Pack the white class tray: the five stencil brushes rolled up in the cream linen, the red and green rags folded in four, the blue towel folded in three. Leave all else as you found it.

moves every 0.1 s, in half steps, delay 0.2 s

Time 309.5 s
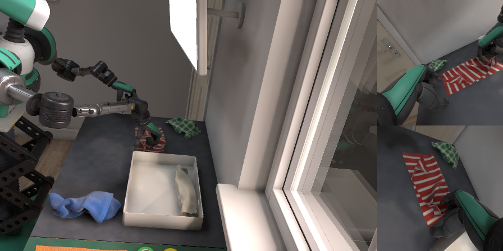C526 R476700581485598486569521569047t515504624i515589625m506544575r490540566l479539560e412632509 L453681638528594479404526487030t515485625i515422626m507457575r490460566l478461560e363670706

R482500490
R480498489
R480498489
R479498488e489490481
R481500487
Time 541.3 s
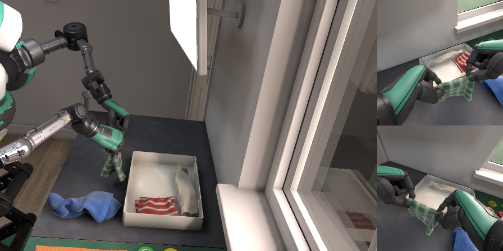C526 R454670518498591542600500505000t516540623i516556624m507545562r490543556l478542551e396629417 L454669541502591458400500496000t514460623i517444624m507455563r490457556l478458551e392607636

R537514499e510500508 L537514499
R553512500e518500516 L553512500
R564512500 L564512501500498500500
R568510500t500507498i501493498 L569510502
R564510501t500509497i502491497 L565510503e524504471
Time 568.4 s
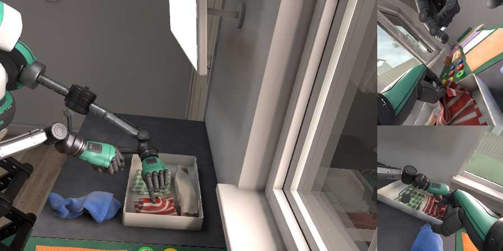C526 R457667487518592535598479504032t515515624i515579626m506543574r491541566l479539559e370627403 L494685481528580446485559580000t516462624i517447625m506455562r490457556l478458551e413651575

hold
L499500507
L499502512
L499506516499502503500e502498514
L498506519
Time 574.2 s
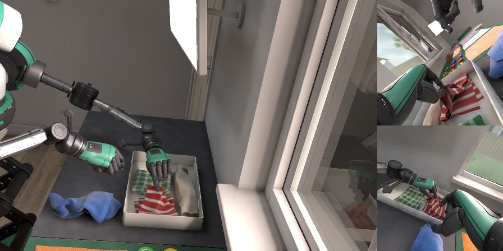C526 R457667487518592535598479504032t515515624i515579626m506543574r491541566l479539559e370627403 L496687500528580446485559579000t516462624i517447625m506455562r490457556l478458551e412653591

L486500493500506504500
L484500490499506503500
L483502492499506503500
L483500492500508504500
L483500492500508504500
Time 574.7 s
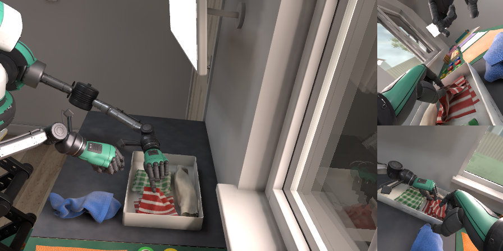C526 R457667487518592535598479504032t515515624i515579626m506543574r491541566l479539559e370627403 L492687498524580445487559580000t516462624i517447625m506455562r490457556l478458551e412654591

L483500492499506503500
L486500493499506503500
L489500494
hold
hold
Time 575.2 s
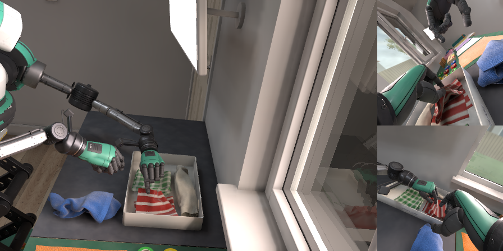C526 R457667487518592535598479504032t515515624i515579626m506543574r491541566l479539559e370627403 L488688496518580443490559580000t516462624i517447625m506455562r490457556l478458551e412654590

hold
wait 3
L500504504
L501510511501498497500
L500514515502496495500
L498516514501496493500
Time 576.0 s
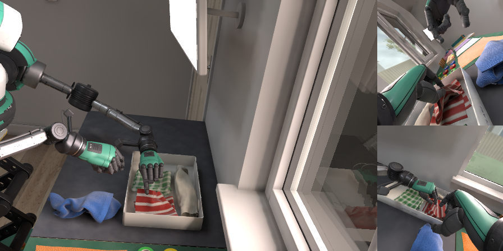C526 R457667487518592535598479504032t515515624i515579626m506543574r491541566l479539559e370627403 L488688497518580443490559580000t516462624i517447625m506455562r490457556l478458551e412654590

L500516513
L500516513500498496500
L499516512500496496500
L497514512
L497512512501498497500
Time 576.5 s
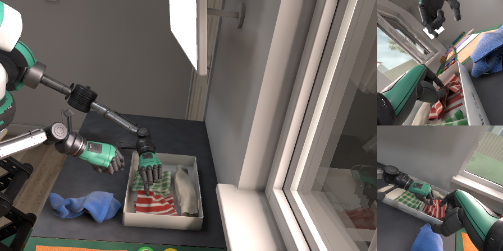C526 R457667487518592535598479504032t515515624i515579626m506543574r491541566l479539559e370627403 L488693501525580445491559580000t516462624i517447625m506455562r490457556l478458551e409658595

L494514511
L495514509499498498500
L497510508499498498500e496502511
hold
hold
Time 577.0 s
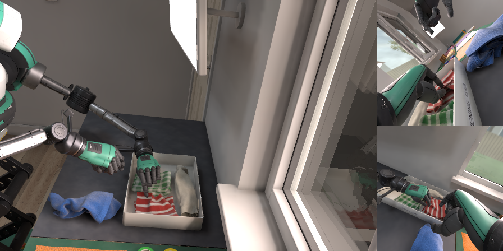C526 R457667487518592535598479504032t515515624i515579626m506543574r491541566l479539559e370627403 L487697503527579445490559580000t516462624i517447625m506455562r490457556l478458551e408660597

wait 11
L499500498t501485495i502514494m500500501
Lt500491497i500508497m500500503r500501502l501501503
L501500497t499500500i499498500m500503506r500502506
L501498497t500503500i499495500m500501509r500502509l501502507
L500498496501498502500t500507500i499491500l500501504
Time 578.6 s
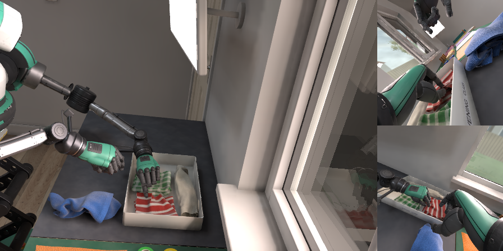C526 R457667487518592535598479504032t515515624i515579626m506543574r491541566l479539559e370627403 L487697503527579445490559580000t516461624i517447625m506455564r490457556l478459552e408660598

L500498496t500505501i499494501m500499504r500501504
L501498497t500506500i499494500m500500502l500500502
L503500497498500501500t500503500m500500502
L505500496t500505500i500495500
L505500496t500503500i500497500
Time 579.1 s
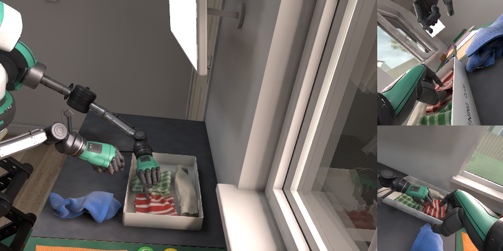C526 R457667487518592535598479504032t515515624i515579626m506543574r491541566l479539559e370627403 L487697502527580446489558580005t515468624i515439625m506456573r490460565l479460558e408660597

L505498498501500502500t500505500i500495500
L505498498501498502500t500503500i499497500
L506500499t500503500i499497500
L509500500500498500500t500502500i500497500
L511498499498496501500t500502500i500498500
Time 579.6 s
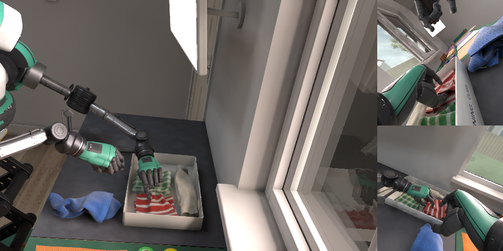C526 R457667487518592535598479504032t515515624i515579626m506543574r491541566l479539559e370627403 L489697501526580445488559580015t515474624i515433625m506456575r490460566l479461559e409659595

L511496499t500502500i500498500
L511498499501496502500
L513496500501494502500t500502500i500498500
L513498500
L513498500500496500500
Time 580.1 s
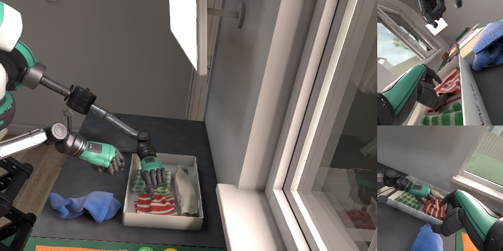C526 R457667487518592535598479504032t515515624i515579626m506543574r491541566l479539559e370627403 L492696501527580446484559579019t515477624i515429625m506456575r490460566l479461559e409659592

L513498500500496500500
L514498502500494500500
L514496502
L515496504500496500500
L514496502501496502500
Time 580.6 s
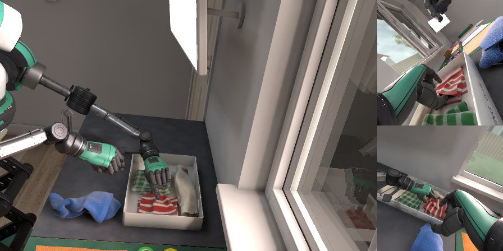C526 R457667487518592535598479504032t515515624i515579626m506543574r491541566l479539559e370627403 L496696502529580447481559579021t515478624i515428625m506456575r490460566l479461559e410658590

L512498503501494502500
L512498501
L511500504500496500500
hold
hold
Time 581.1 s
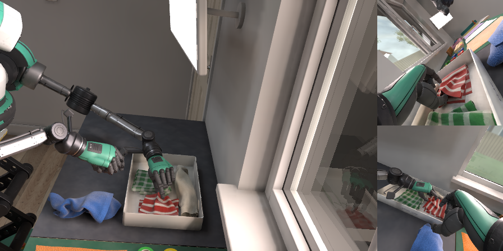C526 R457667487518592535598479504032t515515624i515579626m506543574r491541566l479539559e370627403 L499696502530580449477558578021t515478624i515428625m506456575r490460566l479461559e411657587

hold
hold
L497498503
L497498508
L496498511
L497498512
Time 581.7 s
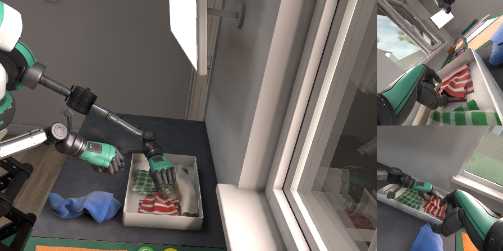C526 R457667487518592535598479504032t515515624i515579626m506543574r491541566l479539559e370627403 L500696503530580449477558578021t515478624i515428625m506456575r490460566l479461559e411657587

L495496513
L496496515t500501500i500499500
L496492515501500502500
R503498501 L496486515502500504500t500502500
R504498500 L498480519504498505500e507474530
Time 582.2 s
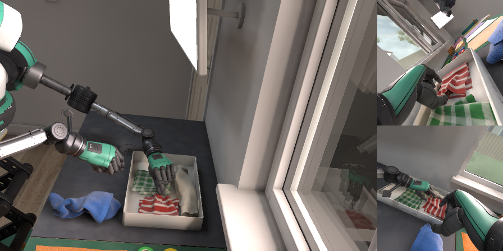C526 R457667487518592535598479504032t515515624i515579626m506543574r491541566l479539559e370627403 L499695507530580449476558578021t515478624i515428625m506456575r490460566l479461559e410657592

R507500501 L498476521510496507500i500498500e510464533
R509500500 L497470523510496508500e508462532
R512500501i500499500 L496470524509494509500t501502500e506460532
R519500502498500501500 L494466531507492510500
R527504505497500503500t500501500 L490464540508488512500t500502500i500499500
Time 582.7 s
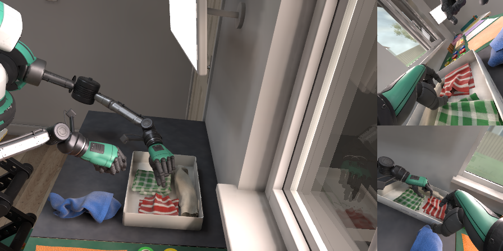C526 R459667488518592535598479505032t515515624i515579626m506543574r491541566l479539559e371627403 L498689512527585455471552581024t515480624i515426625m506456575r490460566l479461559e412651599

R538508511494500505500i500499500e545496517 L486462551508482514500
R547510516492502506500 L482460557507478516500i500499500
R555512519490502507500t500501500i500499500 L480460557504476518500
R557516518491502509500 L479462556502476519500t500501500i500499500
R552518518493502508500t500505499i500495499m500500499r500500499 L482472548501478517500
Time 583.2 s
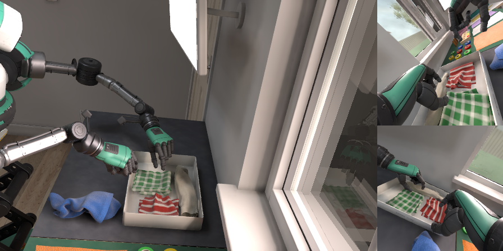C526 R469669490514594530599484505030t515515624i515578626m506543574r491541566l479539559e381627407 L494679525522591465452542577027t515482624i515424625m506456575r490460566l479461559e411635614

R547518516494502505500t500501500i500499500m500501500r499500500 L484482538502480514500t500501500i500499500e486438522
R540520515494502505500 L487490524501484513500
R534520513495502504500t500499500i500501500 L490494516501486511500t500501500i500499500
R534522513495500504500 L489498514500488509500
R533524514495500504500i500499500e531500530 L491498513499488507500t500501500i500499500
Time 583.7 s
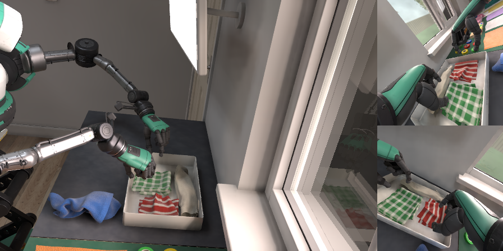C526 R482675495507597524599491505028t515517624i515576626m506544574r490540566l479539560e396628417 L490674535516594469434533567028t515483624i515423625m506456575r490460566l479461559e407619622

R530526513495500504500e529500529 L490498511500488509500
R530526513497500503500t500501500 L491498509499490507500t500501500i500499500
R527530512497502503500 L490500507499490507500
R527528512497502503500 L493500508498490505500t500501500i500499500
R525526511497500503500 L493498508498492505500
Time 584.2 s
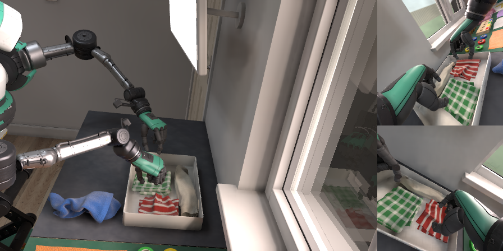C526 R490682498503598520600496505027t515518624i515576625m506544574r490540566l479539560e404629424 L487674539513594470425529559030t515484624i515422625m506456575r490460566l479461559e405611623

R522522510497500503500i500499500 L494500507498492505500t500501500i500499500
R519520509 L494498507500494504500e496492502
R514516507498500501500e513502518 L493498503500494504500e496500506
R508510503498500501500 Le496502506
L500496500
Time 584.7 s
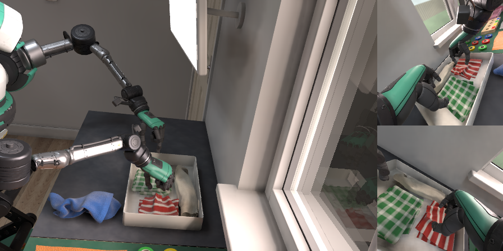C526 R496689500500598518600500505026t515518624i515575625m506544574r490540566l479539560e409632431 L485674540510595469419526553031t515485624i515421625m506456575r490460566l479461559e404605622

hold
R500498500500500500500
hold
R499500503i500501500
R498510505500502500500
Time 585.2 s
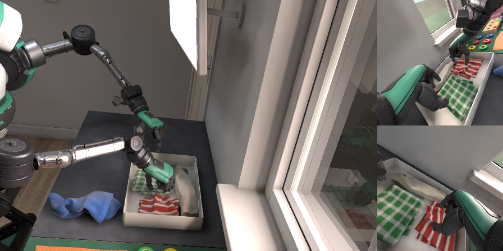C526 R497689500499599517600500505026t515518624i515575625m506544574r490540566l479539560e410632433 L485674540510595469418526551031t515485624i515421625m506456575r490460566l479461559e403606623

R496522506501504502500t500499501i500501500
R497530508501506502500i500501500
R497532508500506500500t500499500i500501500
R497530508500504500500
R496526506
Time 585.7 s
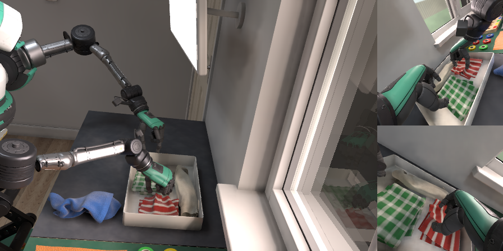C526 R497694502499598517600501502028t515517625i515576625m506544574r490540566l479539560e411633434 L485674541510595469418526551031t515485624i515421625m506456575r490460566l479461559e403606623

R497520503500502500500
R500518500
R500516500
R500514500
R500510500
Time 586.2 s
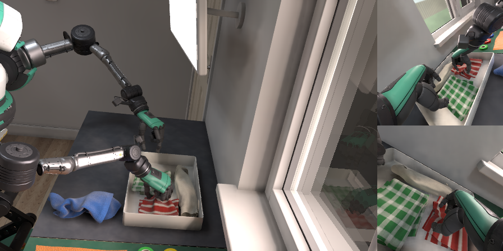C526 R496701503499598517600501500029t515517624i515577625m506544574r490540566l479539560e411637436 L485674541510595469418526551031t515485624i515421625m506456575r490460566l479461559e403606623

R500508500
R498508501
R497508499
Ri500501500
Rt500499500
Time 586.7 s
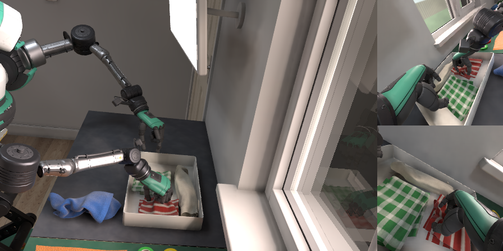C526 R496703503499598517600501500028t515517624i515577625m506544574r490540566l479539560e411638436 L485674541510595469418526551031t515485624i515421625m506456575r490460566l479461559e403606623

R500506500
hold
Rt500499501
hold
Ri499500500
hold
Rt499498500
R498504501
hold
Rt500498500
R499502498
Ri500501500
hold
Ri501501500
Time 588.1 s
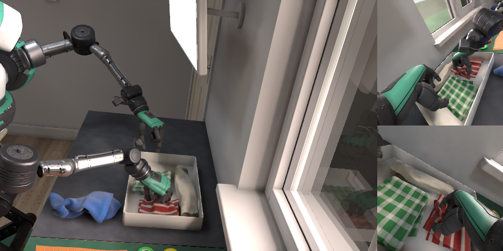C526 R496703503499598517600501500030t515516625i515577625m506544574r490540566l479539560e411638436 L485674541510595469418526551031t515485624i515421625m506456575r490460566l479461559e403606623

Rt500497500i501502500
R500502500499498498500
Rt499496500i500503500
R501502502501498497500
R501502502501498497500t499495500i500504500
R502502499t500495500
R502502499t500493499i500505500
R503502501t499493499
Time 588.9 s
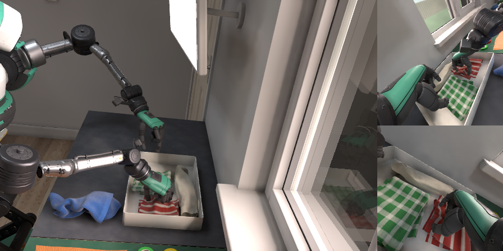C526 R497703503501598518600499501034t515513624i515581625m506544574r490540566l479539560e411638436 L485674541510595469418526551031t515485624i515421625m506456575r490460566l479461559e403606623

R504502500t499492500i499506500
R506502499
R506502499t500493500i500506500
R504502500
R504502500t499494500i500506500
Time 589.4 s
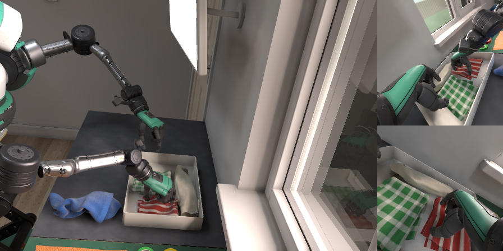C526 R498703503501598518600499501046t515505624i515588625m506544574r490540566l479539560e411638437 L485674541510595469418526551031t515485624i515421625m506456575r490460566l479461559e403606623

R504502500
R504502500t499493499i500507499
R504502500
R504502500t500494499i500508498
hold
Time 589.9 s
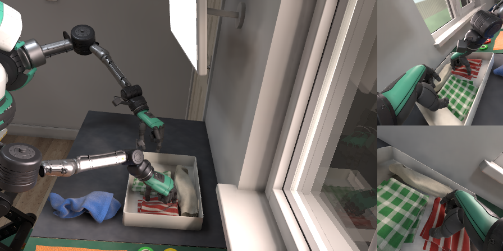C526 R499703503501598518600499501051t515501624i515590626m506544574r490540566l479539560e412638438 L485674541510595469418526551031t515485624i515421625m506456575r490460566l479461559e403606623

Rt500504501i500496501
Rt500511501i500489502m500500498r500500498l500501498
Rt501516501i501485502m500500497r500500497l501500497
Rt501514501i501488501m500500497l501501497
Ri500494500m500500497r500500497l501501497
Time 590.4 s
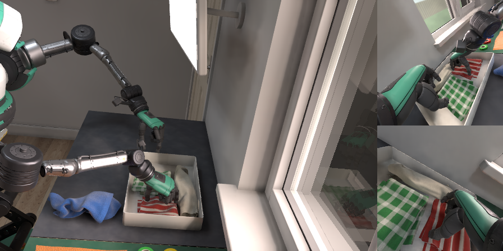C526 R500703503500598518600499502053t515500624i515592626m506544574r490540565l478539559e412638438 L485674541510595469418526551031t515485624i515421625m506456575r490460566l479461559e403606623

Rm500500497r500500497
Rt499502499i500499499m500500497l500500498
Rt499502499m500500497r500501498
Rt499503499i500499499m500500499r500501499
Ri500499500m500500501r500501501l500500501
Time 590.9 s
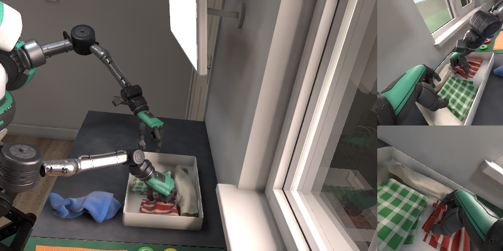C526 R500703503500598518600499502035t516512625i515580626m506544568r490540561l479540554e412638438 L485674541510595469418526551031t515485624i515421625m506456575r490460566l479461559e403606623

Rm500499503r500500502l501500502
Rr500500503l501500502
Rm500500503l501500502
hold
Rr500499501l500499501
R500500500m500500501r500499501
R500496500t499496501i499504500m500500501r500499501l500500501
R502490499m500500502r500500502l500500502e502488499
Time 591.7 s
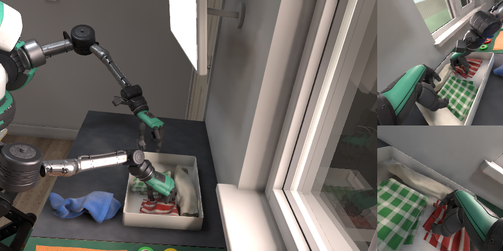C526 R500703503501598518600499502033t516514624i516580626m506544572r490541564l479539557e412638438 L485674541510595469418526551031t515485624i515421625m506456575r490460566l479461559e403606623

R502486499t499490500i499509500m500500502r500500502
R500482500t500497500i500503500
R500480500t500494500i500506500
R500476500t500497500
R498470501i500503500
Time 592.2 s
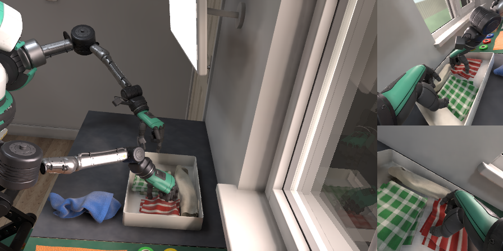C526 R500700503501598518600499501044t515506625i515587626m506544574r490540566l478539559e412636438 L485674541510595469418526551031t515485624i515421625m506456575r490460566l479461559e403606623

R496462500i501500500
R496452500t500512500i501488500m500500499r500500499l501500499
R494450501t500503500i500498500m500500501r500500501l501500500
R496456500t500503500i500497500r500500501
R496466500t500505499i500494499m500500499r500500499
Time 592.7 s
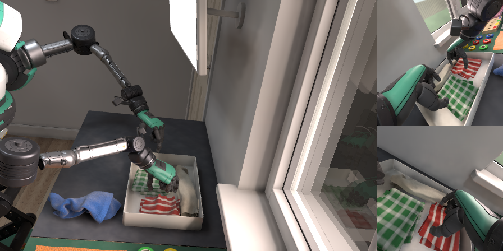C526 R499690503501598518600499501039t515509625i515584626m506544574r490540565l479539559e412633436 L485674541510595469418526551031t515485624i515421625m506456575r490460566l479461559e403606623

Rt500498500i500501500m500500499r500500499
Rt500499500i500502500r499500500
R500500500m500500501r500500501
hold
R494496501t500501500i500499500 L500498500499502498500
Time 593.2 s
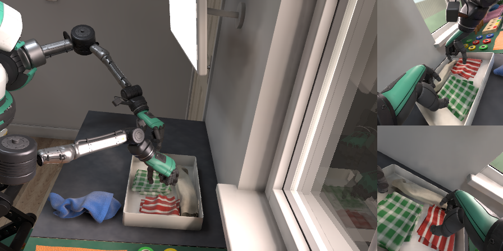C526 R499684503501598517600499502039t515510625i515585626m506544574r490540566l479539559e411631435 L485674541510595469418526551031t515485624i515421625m506456575r490460566l479461559e403606623

R480490500501504497500t500506500i500494500m500500499r500500499l500500499 L501498497501504497500
R468482502499506494500t500501500i500499500m500500499r500500499l500500501e486486478 L501500497501506497500
R460478499499508494500t500499500m500500501r499500500l500500501 L502500495500510496500
R454476501502508495500t500498500i500502500m500500501r500500501 L504500494501510493500
R452476500502508495500 L503502492502510495500
R452474500501508493500t500501500i500498500l500500499 L505498491502512495500
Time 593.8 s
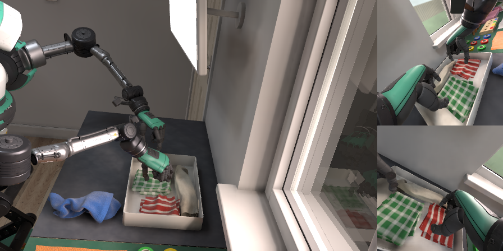C526 R493681503505598517600495497036t515512625i515582626m506544574r490540566l479539560e409629431 L486674540511594469422527556031t515485624i515421625m506456575r490460566l479461559e404609624

R450476501501510493500t500506500i500494500m500500498r500500498l500500498 L506498493501512493500
R448482502499510494500t500501500i500499500m500500499r500500499l500500499 L504500494501512493500
R449488504499510494500e486492484 L506500493499512494500
R451494503499512494500m500500501r500500501l500500501e491492489 L505500491499512494500
R452498505499514494500 L506500489499512494500
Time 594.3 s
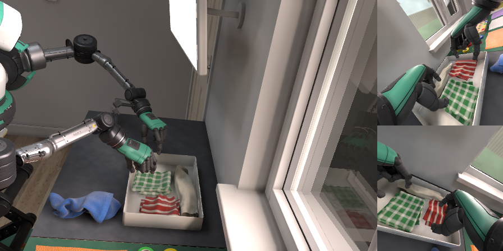C526 R480675503513598517599489489032t515514625i515579626m506544573r490540565l478539559e403628424 L487674538513594469430531564031t515485624i515421625m506456575r490460566l479461559e405616625

R451502507499514494500 L507502486499512494500
R449504512499516494500 L508504483500512491500
R447508513498518492500t500501500i500499500 L507508481500512491500
R446508516498520492500 L509510481498512492500
R447508518499522494500t500502500i500498500e524506529 L509510481498512492500
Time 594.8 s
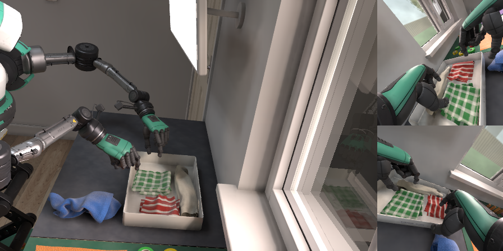C526 R466675504522596515595481476035t515512625i515581626m506544574r490540566l478539560e402628423 L489675535516593468440535572031t515485624i515421625m506456575r490460566l479461559e406624623

R449510519498522495500t500501500i500499500e529506535 L509510481498512492500
R451508518497520493500t500502500i500498500e531510539 L509510481498512492500
R455508516497518493500t500501500i500500499e530514541 L508510483498510495500
R460508514498516495500e525514541 L506508484498510495500
R465508514497514497500 L507506486498508495500
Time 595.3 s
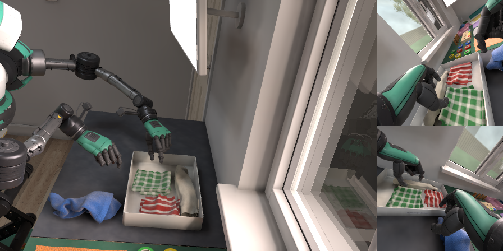C526 R453677508533594508587473458033t515514625i515580626m506544574r490540566l478539560e408631430 L491678529519592465451540578031t515485624i515421625m506456575r490460566l479461559e409632619

R472506511497512499500i500500501 L503506488498506496500
hold
R496500502500502500500
hold
hold
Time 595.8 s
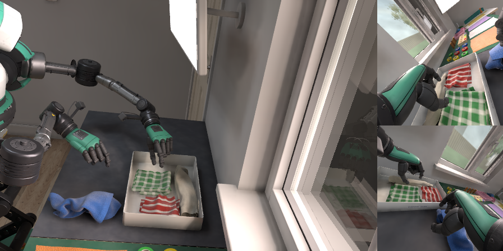C526 R445678511537593502581469449032t515514625i515580626m506544574r490540566l478539560e413634438 L493679526519591462458542580031t515485624i515421625m506456575r490460566l479461559e410637615

B498499500
B488497500
B474495500
L492492497501500497500 B461492499
B451489499
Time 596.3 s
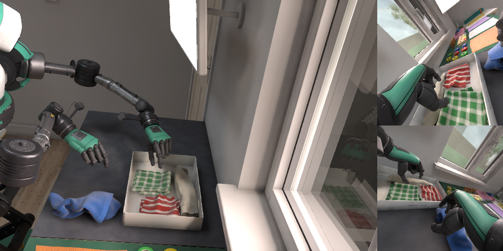C526 R443679510536593501581470449032t515514625i515579626m506544574r490540566l478539560e411634438 L491681525519591462457542580031t515485624i515421625m506456575r490460566l479461559e408637615

B445488500
B444489500
B448489499
B457491499
L503502501 B469493500
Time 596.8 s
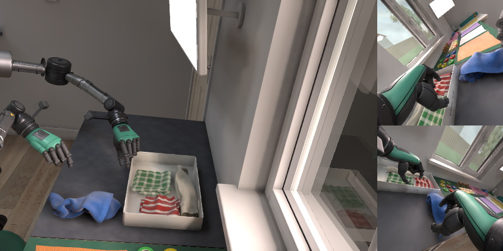C526 R414678503537593502580469449032t515514625i515579626m506544574r490540566l478539560e385634431 L462679518520591463458542580031t515485624i515421625m506456575r490460566l479461559e382637608

B483496500
hold
hold
hold
hold
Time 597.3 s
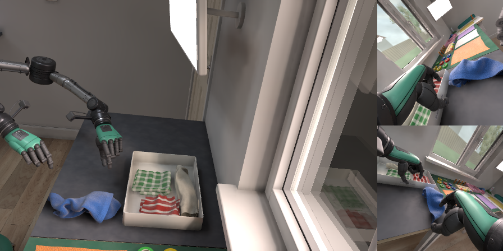C526 R403678500537593502580469449032t515514625i515579626m506544574r490540566l478539560e371634427 L451679515520591463458542580031t515485624i515421625m506456575r490460566l479461559e368637604

hold
hold
hold
hold
hold
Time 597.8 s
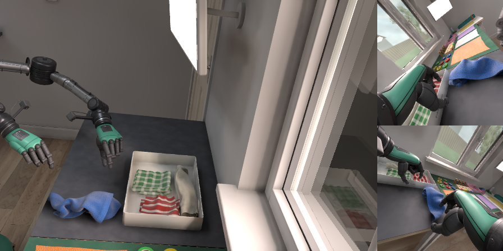C526 R403678500537593502580469449032t515514625i515579626m506544574r490540566l478539560e371634427 L451679515520591462458542580031t515485624i515421625m506456575r490460566l479461559e368637604

Rt500499500 Lt500501500
R501504497500504496500 L499502494499504498500i500499500
R504510498499510494500i500501500e508498514 L501504488498506496500t500502500
R506514499499514494500e516474526 L502508486498508496500i500499500
R506514499498514492500t500499500i500502500e521450537 L504506485497510497500i500498500
